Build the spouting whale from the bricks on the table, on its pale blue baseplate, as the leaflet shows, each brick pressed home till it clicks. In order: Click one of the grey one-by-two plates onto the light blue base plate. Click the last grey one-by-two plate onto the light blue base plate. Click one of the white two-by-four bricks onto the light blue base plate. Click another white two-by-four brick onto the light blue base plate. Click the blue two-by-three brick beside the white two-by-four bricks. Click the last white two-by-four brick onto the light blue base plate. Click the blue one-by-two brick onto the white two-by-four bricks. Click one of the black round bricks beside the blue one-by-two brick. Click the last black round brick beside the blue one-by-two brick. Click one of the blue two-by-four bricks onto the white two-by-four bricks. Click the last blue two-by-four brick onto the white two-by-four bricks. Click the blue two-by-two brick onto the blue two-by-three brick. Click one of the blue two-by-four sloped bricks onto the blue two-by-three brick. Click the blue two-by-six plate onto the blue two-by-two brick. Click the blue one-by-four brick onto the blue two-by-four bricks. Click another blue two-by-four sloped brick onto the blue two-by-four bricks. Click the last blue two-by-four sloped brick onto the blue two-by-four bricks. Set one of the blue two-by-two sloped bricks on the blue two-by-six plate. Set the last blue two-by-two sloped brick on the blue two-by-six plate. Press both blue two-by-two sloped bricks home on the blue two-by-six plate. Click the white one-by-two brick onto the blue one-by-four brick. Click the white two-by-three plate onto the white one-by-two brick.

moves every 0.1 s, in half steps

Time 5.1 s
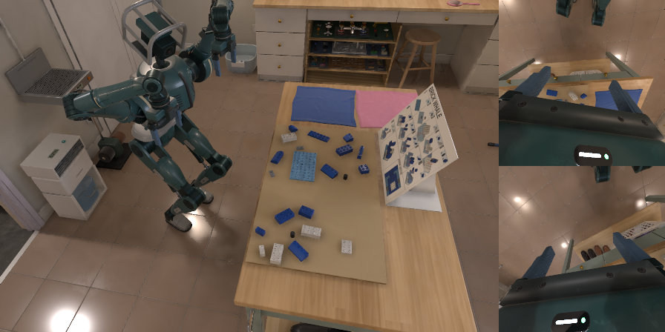C546 R417698482500600499550501587110e345665484 L466682564500600500549500587110e463646637

hold
R500496500 L500496500
R500486500e500486500 L500486500e500486500
R500472500e500470500 L500472500e500470500
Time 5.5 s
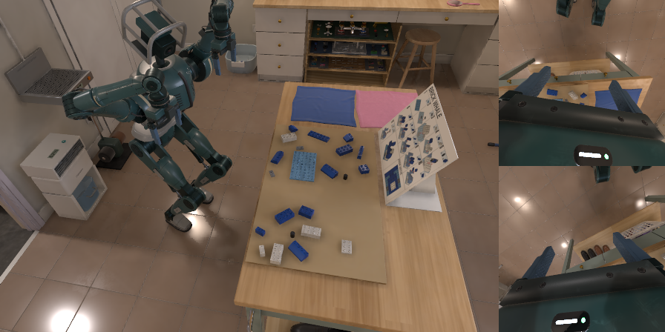C546 R418695481500600499550501587110e345664484 L466680564500600500549500587110e463645637

R500460500e500460500 L500460500e500460500
R500452500e501456502 L500450500e499458498
R500448500e502454504 L500448500e498458496
R500456500e501458502 L500456500e499458498
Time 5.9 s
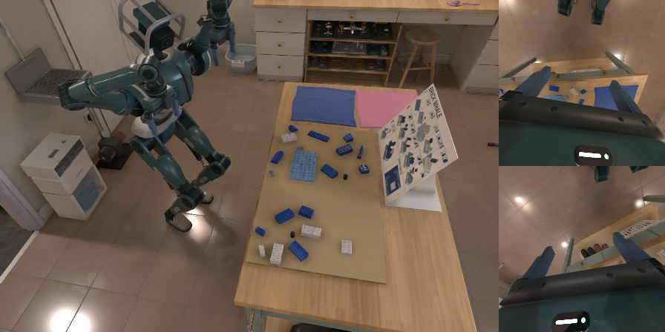C546 R417685482500600499550501587110e346655485 L466669564500600500549500587110e463636637

R500460500e500460500 L500462500e500460500
R500462500e500460500 L500462500e500460500
R500460500e500460500 L500460500e500460500
R500460500e500460500 L500460500e500460500
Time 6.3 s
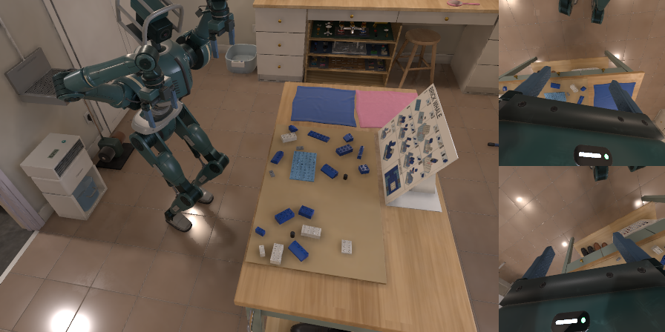C546 R417677482500600499550501587110e346646485 L466661564500600500549500587110e463628637

R500460500e499460498 L500460500e500460500
R500460500e499460498 L500460500e500460500
R500460500e500460500 L500460500e500460500
R500462500e500460500 L500462500e500460500
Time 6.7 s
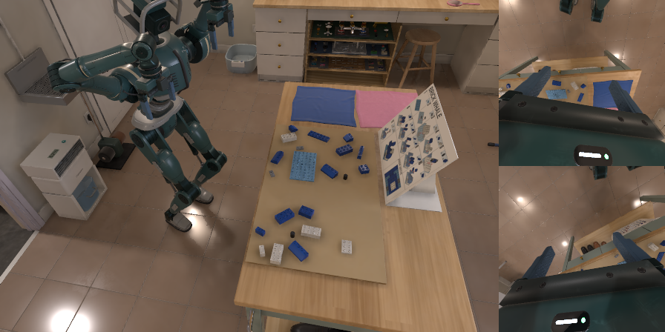C546 R417668482500600499550501587110e346637485 L466652564500600500549500587110e463619637

R500464500e499462498 L500466500e501460502
R500474500e497466495 L500474500e504462503
R500486500e498480496 L500486500e504476503
hold
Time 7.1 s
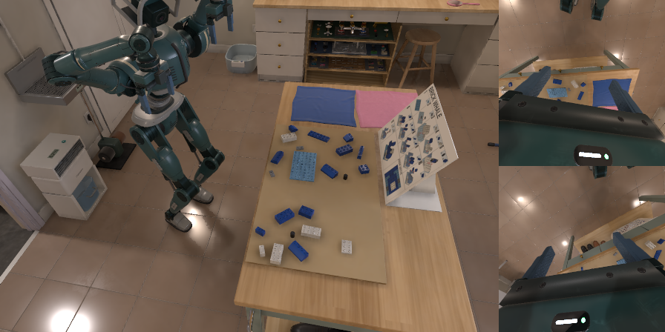C546 R417663482500600499549501587110e345631484 L466648564500600500549499587110e463612637

hold
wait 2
L500498500
B501499499
B505495498
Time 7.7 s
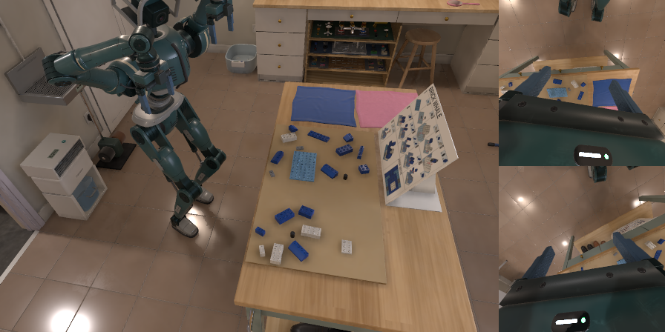C546 R417663481500600499550501587110e345631484 L466648564500600500550500587110e463612637

B509490496
B514486495
B518481493
B522477491
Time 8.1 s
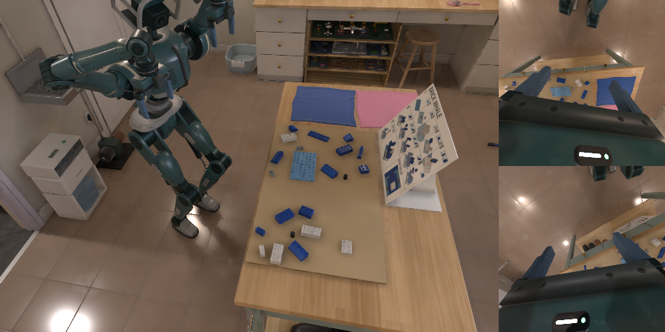C546 R418663474500600499551501586110e346631477 L467648555500600500551500586110e466612628

B525474489
B528471488
B531468487
B533465487
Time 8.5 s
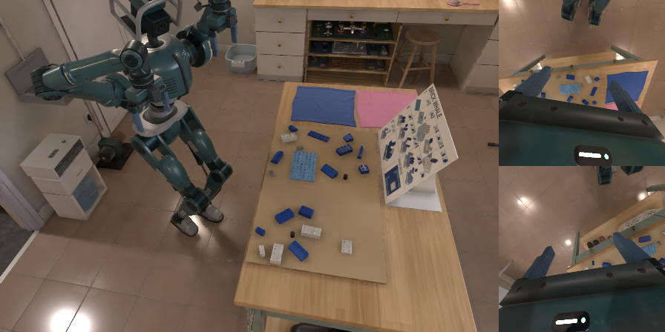C546 R417663456500600499554501584110e345631462 L470648536500600500554500584110e471612609

B534463486
B536462485
B537461484
B537461484
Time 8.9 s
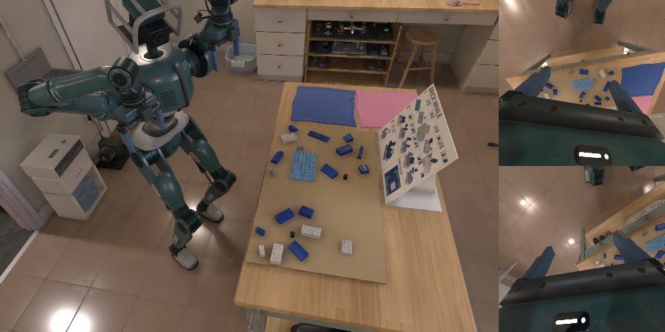C546 R416663433500600499558501582110e345631442 L472648510500600500557500582110e477612583

B536462485
B535463486
B534464486
B532466486
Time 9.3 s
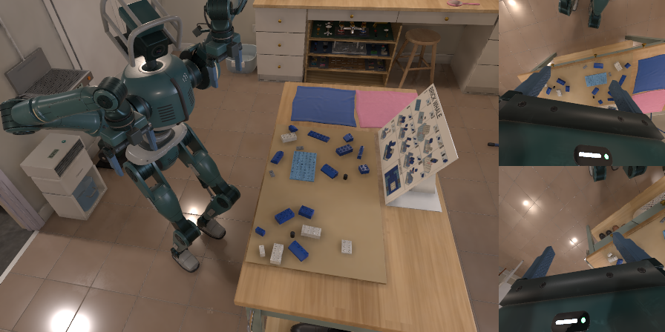C546 R414663410500600499561501579110e343631422 L474648485500600500561500579110e481612558

B530469487
B527472489
B523475490
B520479492
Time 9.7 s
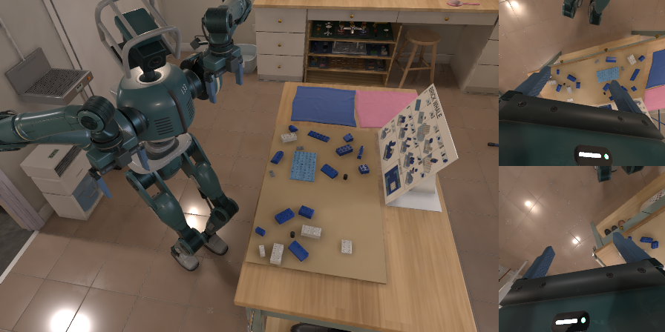C546 R412663392500600499564501577110e341631407 L474648465500600500564499577110e484612538

B516483493
R501500502 B512488495
B508492497
hold
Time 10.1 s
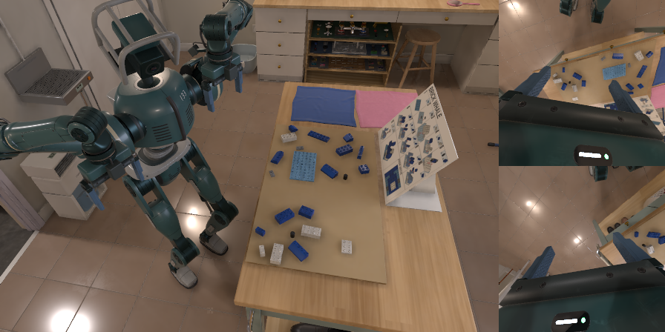C546 R411664384500600499565501576110e340631400 L474648456500600500565499576110e485612528

hold
hold
hold
hold
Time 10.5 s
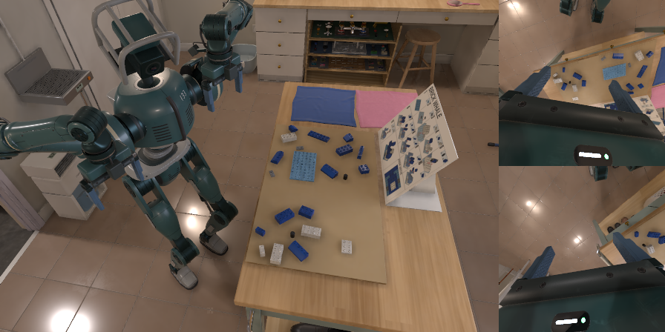C546 R411663384500600499565501576110e340631400 L474648456500600500565500576110e485612528

hold
L503502501
L513506504499498503500
L530514507499496503500e530516510
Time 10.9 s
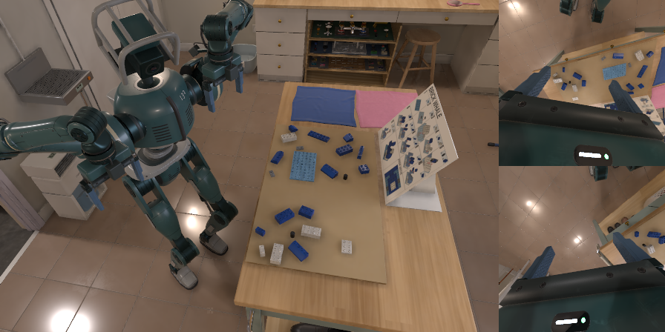C546 R410663384500600499565501576110e340631400 L475648457500600500565500576110e486612529

L547522510498494505500e547528512
L563532513496492506500e559538519
L575542520496490506500e566550529
L585554526497486508500e572562535
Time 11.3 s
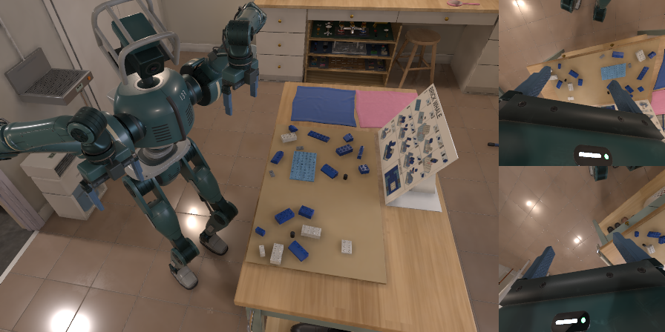C546 R411664384500600499565501576110e340631400 L487655459496600498560504580110e498620533

L595566533496482509500e574574543
L601580541495480507500e572584553
L604590550496476506500e565592561
L601598561498474505500e554598567
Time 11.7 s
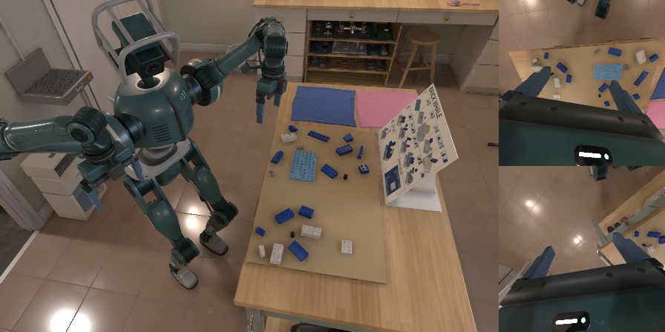C546 R411663384500600499565501576110e340631400 L509671468490599493547511588110e513638544

L596604570499470503500e542600573
L587608579502468499500e527600576
L577608586504468498500e511590580
L567602592505468497500e498582580
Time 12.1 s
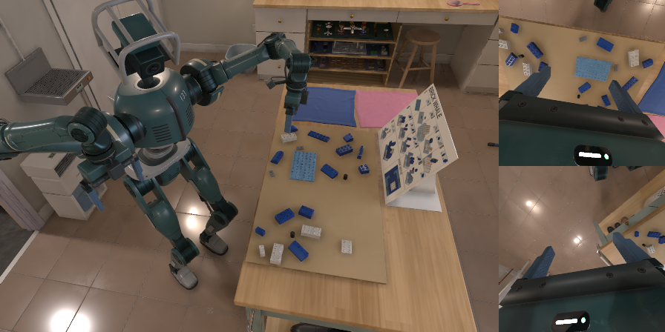C546 R411664384500600499565501576110e340631400 L528694484491599491526511596110e519659560

L557592594507468496500e486568579
L545582594511472495500e480556571
L534570588510474493500e477546561
L525558579510478493500e475534553
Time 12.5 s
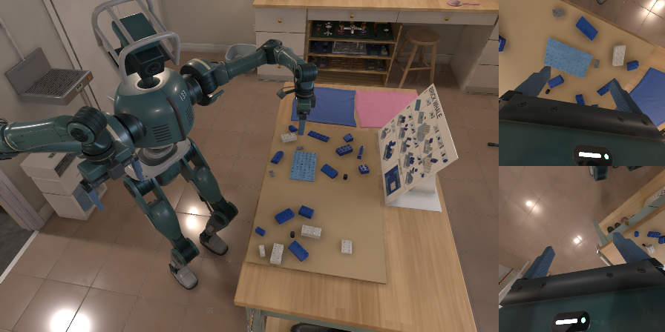C546 R411663384500600499565501576110e340631400 L538711503497600495505505600110e515671576

L517544565509484495500e477522543
L511530548507488496500e483516529
L506516529505492497500
L502506513
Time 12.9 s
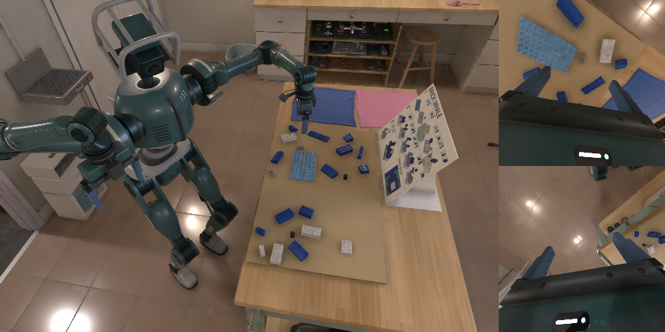C546 R411663384500600499565501576110e340631400 L541718514500600500495500600110e511675583

hold
hold
L500514500
L500530500
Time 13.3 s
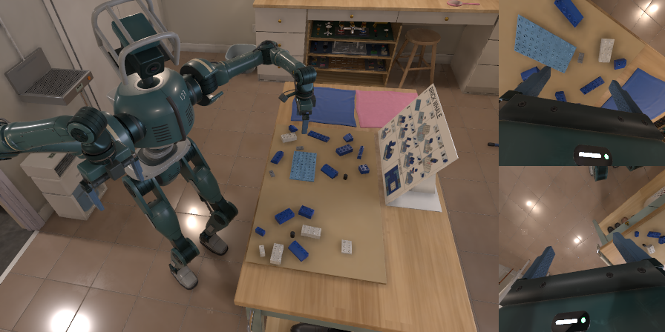C546 R411663384500600499565501576110e340631400 L541720515500600500495500600110e511675583

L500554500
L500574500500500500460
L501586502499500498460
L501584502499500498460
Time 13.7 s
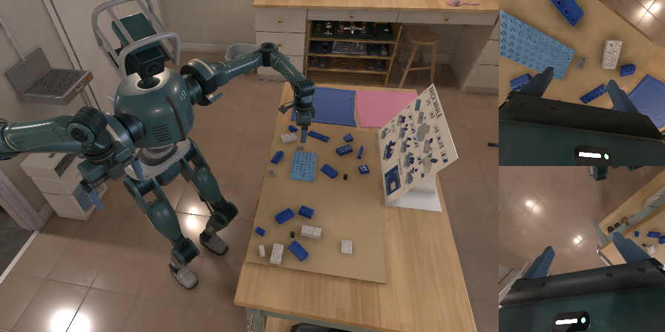C546 R411663384500600499565501576110e340631400 L541734515500600500495500600096e511678584

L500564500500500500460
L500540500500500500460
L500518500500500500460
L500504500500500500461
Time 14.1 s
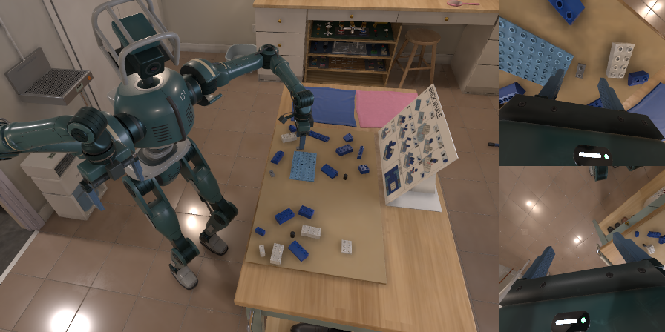C546 R411663384500600499565501576110e340631400 L541744515500600500495500600060e511680583

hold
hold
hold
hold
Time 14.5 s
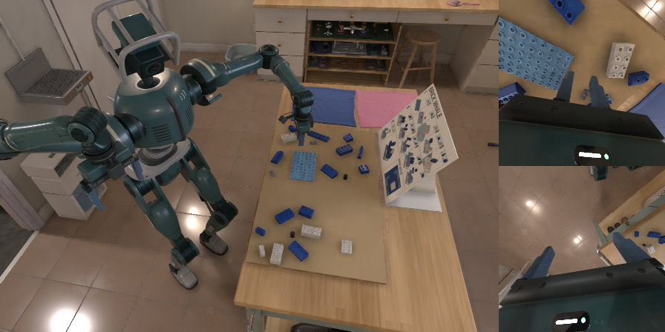C546 R411663384500600499565501576110e340631400 L541744515500600500495500600030e511680583

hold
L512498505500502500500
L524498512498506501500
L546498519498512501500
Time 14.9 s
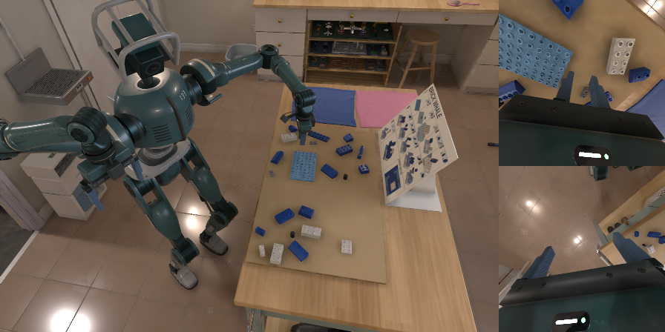C546 R411663384500600499565501576110e340631400 L544744516500600500497500600030e511680583

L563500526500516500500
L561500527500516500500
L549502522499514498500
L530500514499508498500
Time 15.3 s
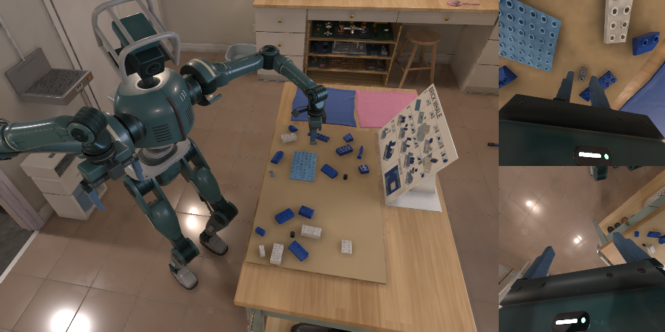C546 R411663384500600499565501576110e340631400 L556744521500600499508501600030e512680582

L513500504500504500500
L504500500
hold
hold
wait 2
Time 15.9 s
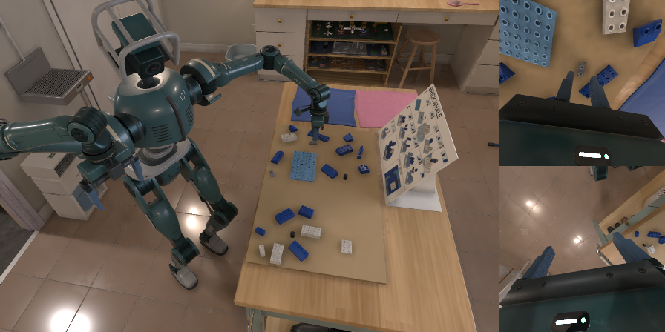C546 R411663384500600499565501576110e340631400 L558744521500600499510501600030e512680581

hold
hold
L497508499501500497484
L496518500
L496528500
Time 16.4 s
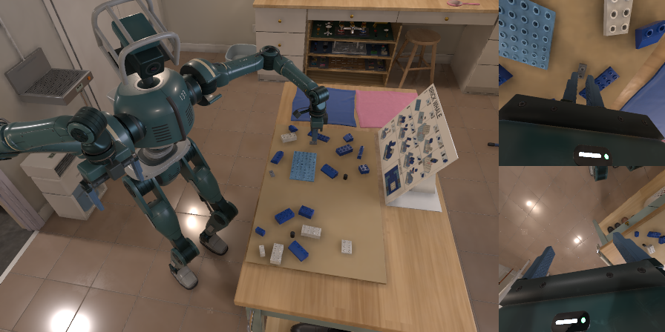C546 R411663384500600499565501576110e340631400 L557746521501600500510500600014e512681582

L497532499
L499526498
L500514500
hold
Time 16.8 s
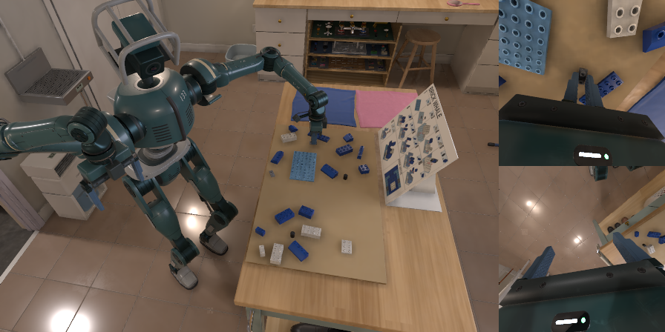C546 R411663384500600499565501576110e340631400 L557751521501600500510500600014e512682581

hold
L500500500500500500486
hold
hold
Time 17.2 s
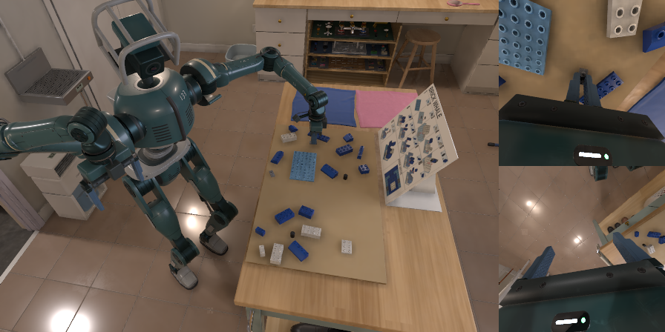C546 R411663384500600499565501576110e340631400 L557751521501600500510500600009e512682581

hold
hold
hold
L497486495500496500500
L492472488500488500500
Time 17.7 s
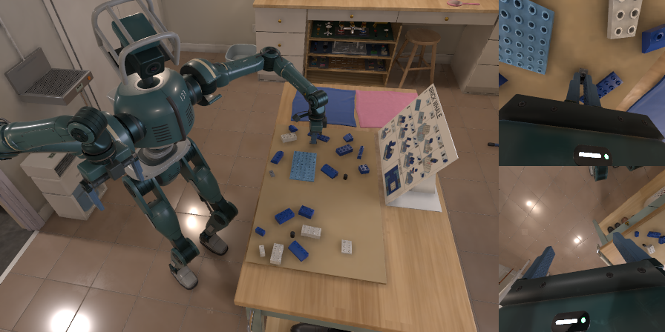C546 R411663384500600499565501576110e340631400 L556749520501600500507500600009e512682581

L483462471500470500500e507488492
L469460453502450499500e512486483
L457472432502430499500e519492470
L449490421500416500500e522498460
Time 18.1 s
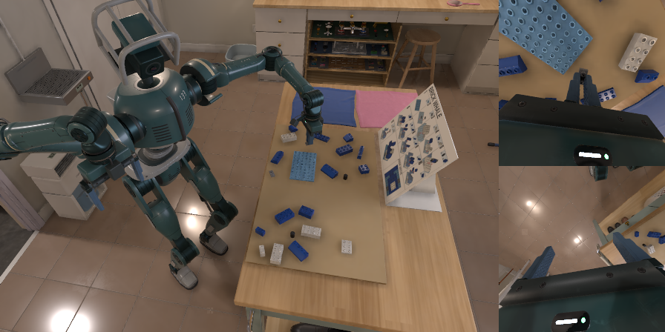C546 R411664384500600499565501576110e340631400 L549742509501600501467500594009e514679577

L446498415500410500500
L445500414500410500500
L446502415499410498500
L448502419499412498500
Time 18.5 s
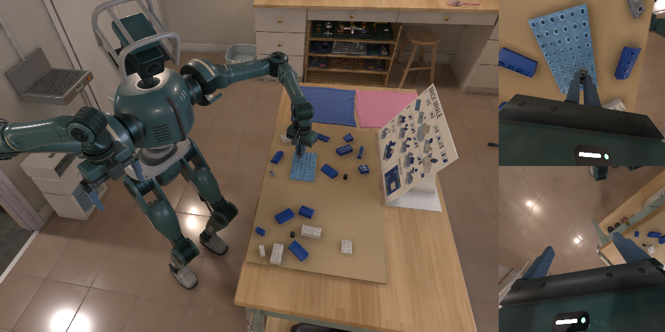C546 R411663384500600499565501576110e340631400 L537742491501600501416500554009e520680566

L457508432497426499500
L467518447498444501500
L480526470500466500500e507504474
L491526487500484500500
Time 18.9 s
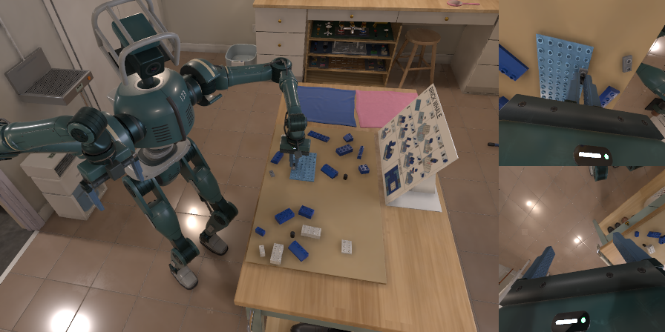C546 R411664384500600499565501576110e340631400 L531746482500600501402500522009e523681556

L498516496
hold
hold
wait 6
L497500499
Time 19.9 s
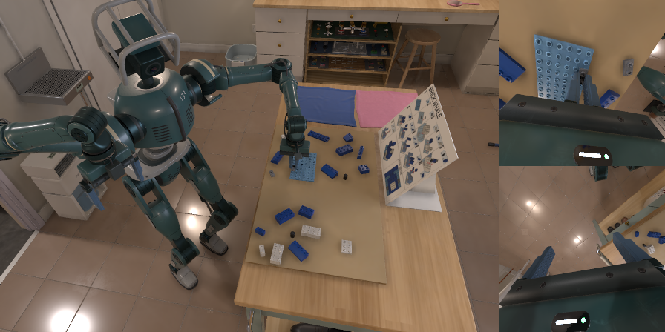C546 R411663384500600499565501576110e340631400 L531748482500600500402500521009e523682556

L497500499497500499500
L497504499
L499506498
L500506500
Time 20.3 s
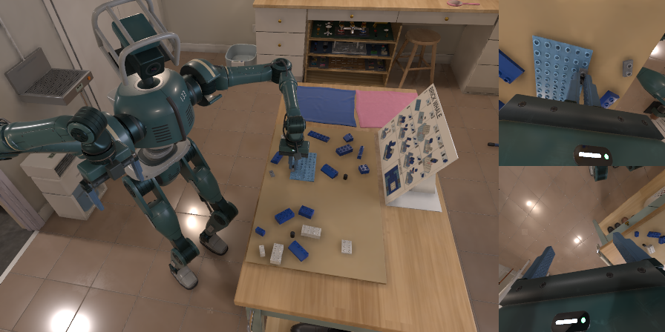C546 R411663384500600499565501576110e340631400 L530748481500600499402500521009e523682556

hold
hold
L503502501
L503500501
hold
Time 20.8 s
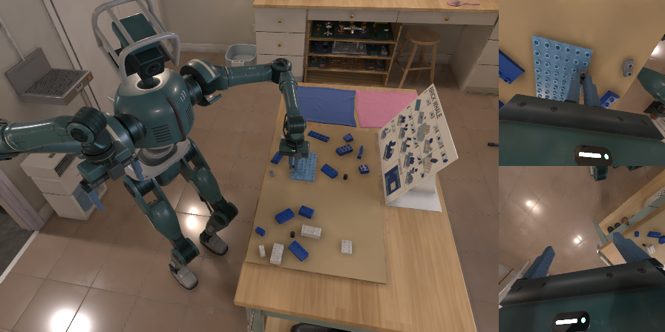C546 R411663384500600499565501576110e340631400 L530748482500600499402500521009e523682556

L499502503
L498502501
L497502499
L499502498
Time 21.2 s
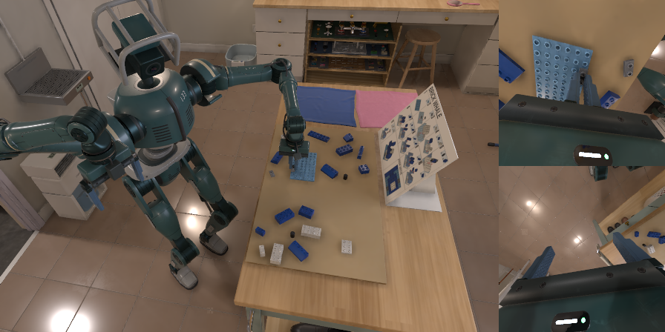C546 R411663384500600499565501576110e340631400 L530748482501600499402501521009e523682556

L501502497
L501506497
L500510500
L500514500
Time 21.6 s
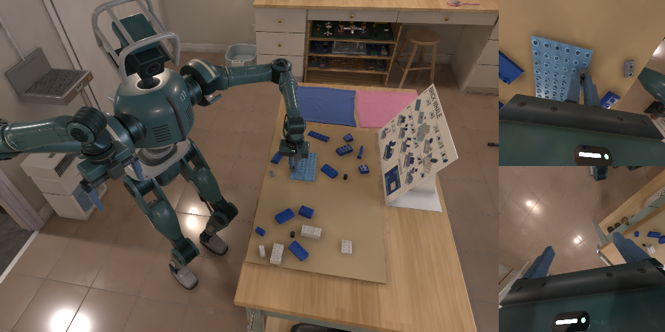C546 R410663384500600499565501576110e340631400 L530749482500600499402500521009e523683556

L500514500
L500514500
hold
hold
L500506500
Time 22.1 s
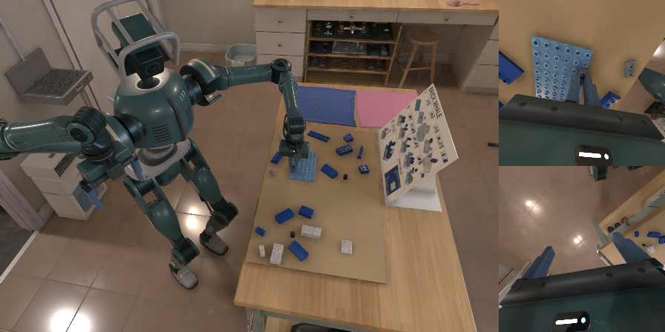C546 R410663384500600499565501576110e340631400 L530749482500600499402501521009e523683556

L500502500500500500510
L500500500500500500509
hold
hold
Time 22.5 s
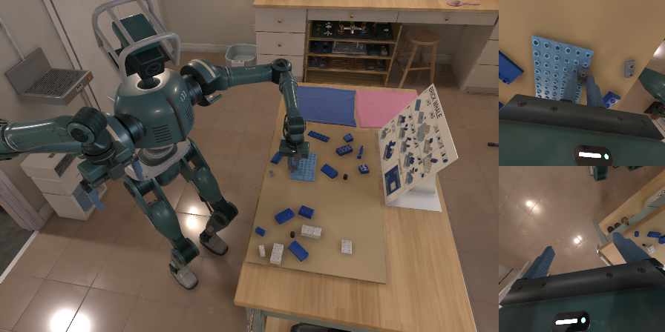C546 R411663384500600499565501576110e340631400 L530749482500600499402501521018e523683556

hold
hold
L492484497500494500500
L477470494500484500500
L447466489500466500500
